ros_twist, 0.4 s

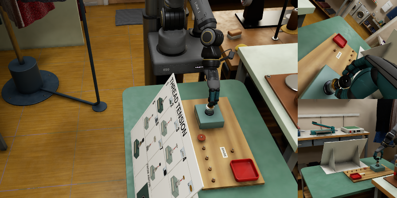R 508 70 117, -2 0 -100, 99 -15 -2, 30, tips 12 18 104, 20 61 105, 6 60 105. Base. Camera 1277 -230 840, -74 7 -67, 11 99 -2

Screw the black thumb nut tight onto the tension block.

twist: {linear: {x: -0.001, y: 0.000, z: -0.001}, angular: {x: 0.01, y: -0.01, z: 1.41}}
gripper: {position: 0.030}
thumb: {thumb_x: 0.000, thumb_y: 0.000, thumb_z: 0.000}
index: {index_x: 0.000, index_y: 0.000, index_z: 0.000}
middle: {middle_x: 0.000, middle_y: 0.000, middle_z: 0.000}
cmd_vel: {linear: {x: 0.000, y: 0.000}, angular: {z: 0.000}}
